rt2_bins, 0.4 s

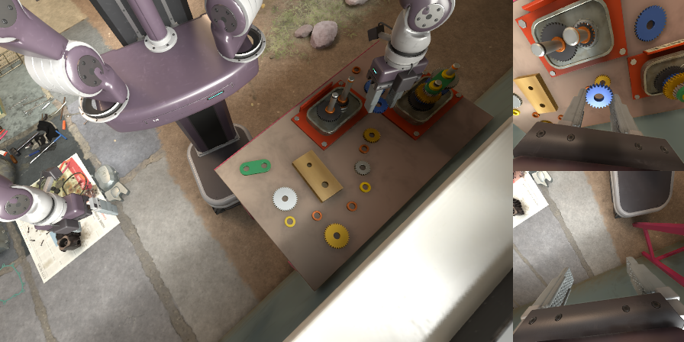R 284 -362 861, 0 0 -100, 0 100 0, 94. L 360 430 948, 15 -2 -99, 22 98 2, 43. Base. Camera 567 42 1453, -34 7 -94, 42 91 -8

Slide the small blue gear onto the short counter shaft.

0 128 128 128 128 128 128 0 85 85 147 127 128 76 167 128 128 128
